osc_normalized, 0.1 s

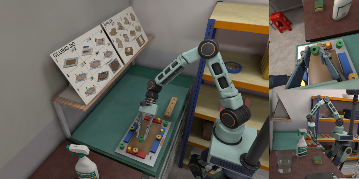R 458 186 143, -3 74 -67, 100 5 1, 26. Base. Camera 186 829 1010, 34 -71 -62, -91 -41 -3

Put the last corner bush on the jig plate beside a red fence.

[-0.097, 0.056, -0.021, 0.000, 0.003, 0.085, 1.00, 0.000, 0.000, 0.000]
